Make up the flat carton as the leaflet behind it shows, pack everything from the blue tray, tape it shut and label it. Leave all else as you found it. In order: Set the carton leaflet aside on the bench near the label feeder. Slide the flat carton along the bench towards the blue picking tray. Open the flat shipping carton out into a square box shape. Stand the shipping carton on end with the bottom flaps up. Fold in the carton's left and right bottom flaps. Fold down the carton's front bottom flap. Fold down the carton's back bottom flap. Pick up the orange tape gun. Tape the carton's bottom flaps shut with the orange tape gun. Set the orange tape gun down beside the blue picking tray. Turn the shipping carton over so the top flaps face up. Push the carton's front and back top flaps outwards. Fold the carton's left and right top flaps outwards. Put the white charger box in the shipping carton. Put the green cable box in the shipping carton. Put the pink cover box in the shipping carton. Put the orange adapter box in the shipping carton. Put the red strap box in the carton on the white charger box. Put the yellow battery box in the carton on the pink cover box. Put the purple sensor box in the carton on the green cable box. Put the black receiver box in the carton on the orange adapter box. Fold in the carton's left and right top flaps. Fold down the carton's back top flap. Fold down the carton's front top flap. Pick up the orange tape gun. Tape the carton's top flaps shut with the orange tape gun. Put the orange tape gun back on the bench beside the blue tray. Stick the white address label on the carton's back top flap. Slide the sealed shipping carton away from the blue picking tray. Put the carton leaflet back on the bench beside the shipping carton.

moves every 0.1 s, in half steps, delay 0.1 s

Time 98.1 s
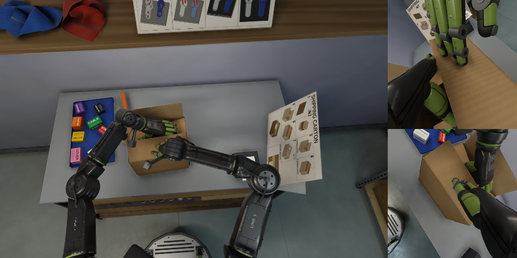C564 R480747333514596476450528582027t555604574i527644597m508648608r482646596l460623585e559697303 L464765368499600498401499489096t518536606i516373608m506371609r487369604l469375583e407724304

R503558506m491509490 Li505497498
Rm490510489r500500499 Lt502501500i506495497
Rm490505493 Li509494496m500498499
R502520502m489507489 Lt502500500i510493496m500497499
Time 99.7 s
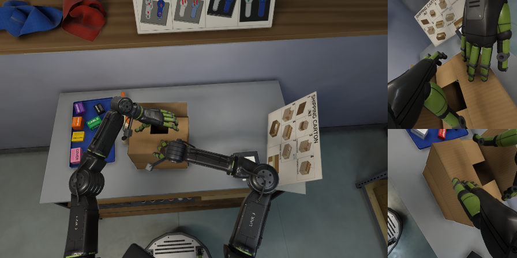C564 R480753334516595473452531582034t555604574i527644597m499661591r480646596l460623585e558700304 L464746371500600500400500491096t516538605i527367605m504369608r487369604l469375583e413713305

Rm496494508r503500498
Rm497493510r503501497 Li498501501
R503506492m498492511r503502495 L492484503500496500500
R503508490 L476450518500484500500
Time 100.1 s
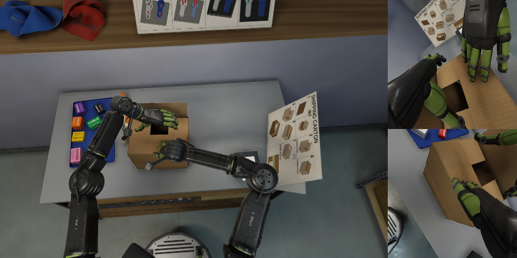C564 R480753334516595473452532582033t555604574i527644597m500660593r482646596l460623585e558700304 L464745372500600500400500490096t515537606i521370607m504369608r487369604l469375583e414712305

R503508490m499492511r502503494 L462426528500474500500
R503508490m500491512r499499502 L454434531500468500500
R503508490m500490513 L454460531500466500500
Rm501488514r498498504 L452486531502464502500
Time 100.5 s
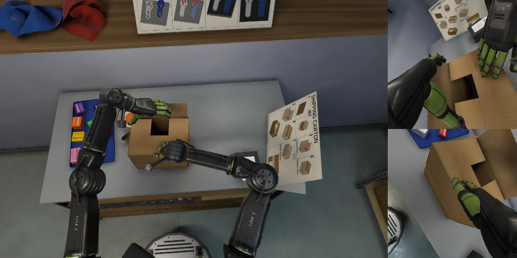C564 R480753333516595473452531582032t555604574i527644597m500659595r483648593l460623585e559700304 L456733378501600499404500471096t515537606i521370607m504369608r487369604l469375583e419702304

Rm502488514r499498503 L450504531502464502500
Rm502488514 L448512532500464500500
Rm503488513 L450512531500464500500
Rm503487513 L452510529500464500500
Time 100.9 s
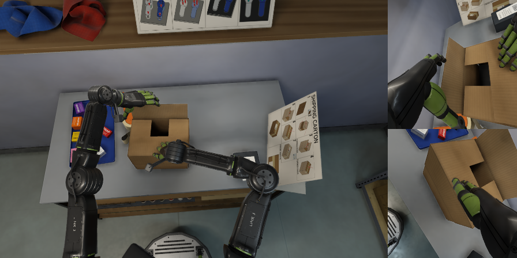C564 R480753333515595474452530582031t555604574i527644597m501657598r482645597l460623585e559700304 L445734386500600499416500446096t515537606i521370607m504369608r487369604l469375583e416702303

Rm504487513 L457520524500468500500
Rm503485514 L470544516502478502500
L480554505502486502500e431540500
Rm500486513 L489538479
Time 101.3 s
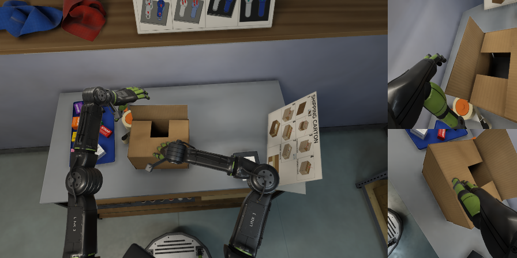C564 R480753333515595474452530583030t555604574i527644597m505654601r482645598l460623585e559700304 L437741392500600500428500430096t515537606i521370607m504369608r487369604l469375583e408707303

L498518458
L500506441
Rm500488512 L502504431
L504512427
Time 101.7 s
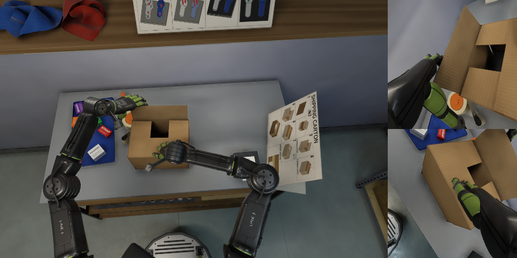C564 R480753333515596475452529583029t555604574i527644597m506651604r482645598l460623585e559700304 L436745381500600501430501429096t515537606i520369606m504369608r487369604l469375583e387711297

L504528429
L506546441
L507560452i502504504
Rm499491509 L511564462i502505505e480518487
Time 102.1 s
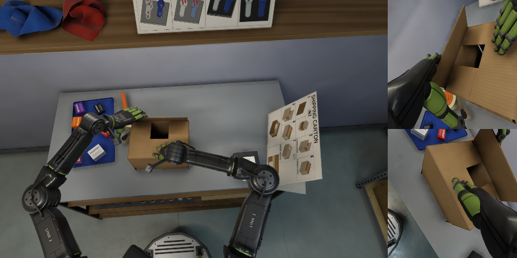C564 R480753333515596475452529583028t555604574i527644597m505651605r482645598l460623585e559700304 L437751368502600503430503428096t515537606i519365602m504369608r487369604l469375583e375716291

L514562470i503508507e489516495
Rm499492508 L515550480i504511508m501501500
L511530492i504510507
L508514499i503507505
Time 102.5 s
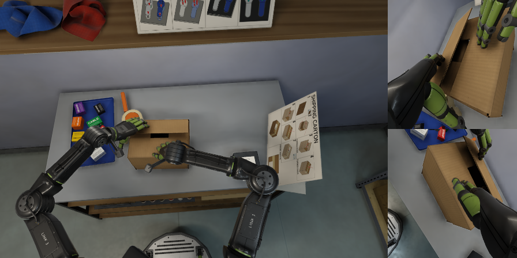C564 R480753333515596474452530583029t555604574i527644597m503653603r482645598l460623585e559700304 L438759364503600503430504428096t515537606i521370606m503369608r487369604l469375583e372719289

Rm501491509
L506506497m501500501
R506494483e492490501 L505484503
R506468471m500491508e495472495 L506454511
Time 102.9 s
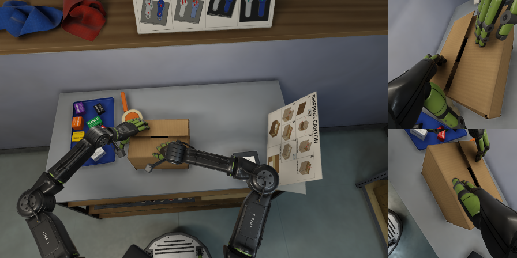C564 R480752333515595474452530583029t555604574i527644597m504652604r482645598l460623585e559699303 L438758364502600501430502429096t515537606i523373609m504370608r487369604l469375583e373718289

R505446465m500492507e497468492 L504430516i501502502
R506436459m500493506 L500424514i499501501
R516432457m500497503 L495420505i498500499m500500499
R529430460m500505496 L485424492i498497497
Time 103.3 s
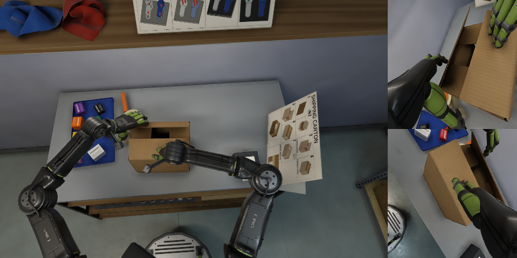C564 R481741326517594471453533582025t555604574i527644597m504645610r482645598l460623585e561692301 L438745368500600500430500429096t515537606i524374610m504370609r487369604l469375583e377711291

R539430460m500508493 L477426483i498496497
R545432459m500507493 L473430478
R534452471 L479452483
R514478486m500502498 L493480491
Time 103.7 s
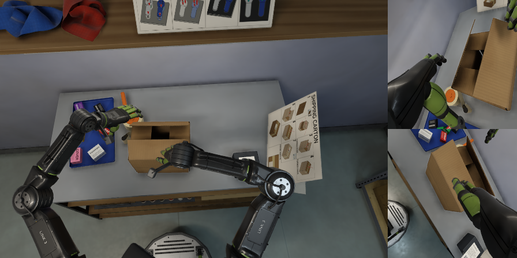C564 R490727318517594471453534582029t555604574i527644597m504652604r482645598l460623585e568687295 L433730364500600501430501429096t515537606i521371607m504370608r487369604l469375583e374705289

hold
hold
hold
Rm500500499
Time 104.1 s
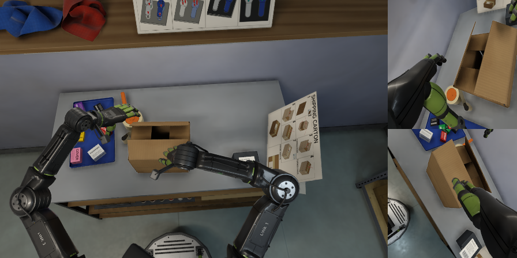C564 R490726318517594470453535581030t555604574i527644597m504654602r482645598l460623585e568687295 L432729364500600500429500429096t515537606i521371607m504370608r487369604l469375583e375705289

L501496494
R503498493m500500499 L503494493
hold
Rm500500501
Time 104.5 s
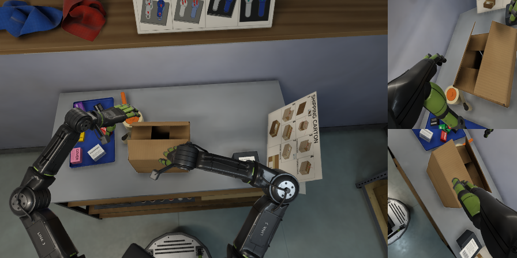C564 R491726317517594470453535581030t555604574i527644597m504653601r482645598l460623585e568687295 L432729364500600500429500429096t515537606i521371607m504370608r487369604l469375583e375705289

hold
hold
hold
Rt510493504i499495505m500497502
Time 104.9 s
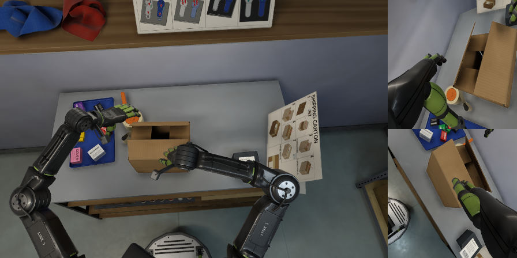C564 R491726317517594470453535581030t555604574i527644597m504653602r482645598l460623585e568687295 L433729364500600500429500429096t515537606i521371607m504370608r487369604l469375583e375705289

Rt523469520i497485515m500489510r501494506l501499501
Rt516439538i496476521m500474518r503487512l503496506
Rt483414546i495468522m500464518r504473520l507489512
Rt441412533i497476514m500470512r504474516l509487513
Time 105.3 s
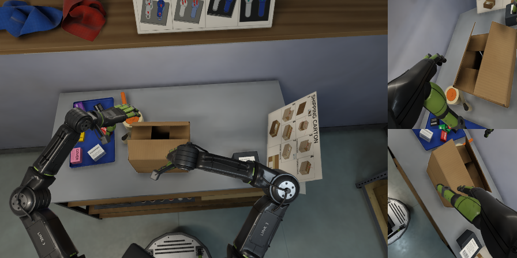C564 R491726317517594470453535581059t573550609i523620618m504629620r485632610l463619591e568687295 L433729364500600500429500429096t515537606i521371607m504370608r487369604l469375583e375705289

Rt444438514m500481506l508487511
Rt467471501i500496502m500489502r501487505l505492506
Rt488488497r501492503
R504490499504502501500t494495498l501498501 L493502495
